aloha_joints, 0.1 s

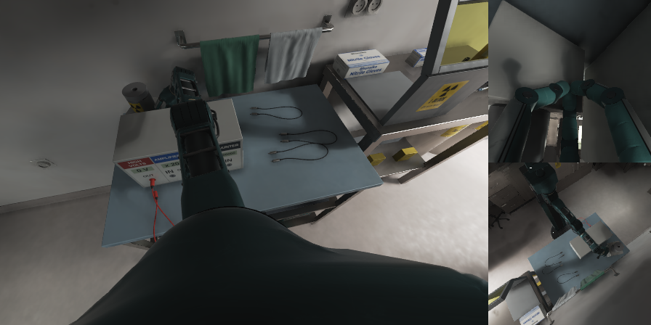R joints -6 72 13 27 -50 -158, 714 196 101, -9 65 -76, -96 14 24, 2, tips 0 -9 153, 9 5 153, -7 4 152. Torso joints 584. Base. Camera 93 -19 664, 50 -11 -86, -22 -98 0
[-0.101, 1.261, 0.224, 0.469, -0.871, -2.766, 0.01, 0.000, -0.009, 0.153, 0.009, 0.005, 0.153, -0.007, 0.004, 0.152, 0.584, 0.000, 0.000, 0.000]

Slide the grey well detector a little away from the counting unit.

[-0.106, 1.262, 0.227, 0.475, -0.865, -2.759, 0.10, 0.000, -0.008, 0.153, 0.008, 0.004, 0.152, -0.026, 0.016, 0.159, 0.584, 0.000, 0.000, -0.001]
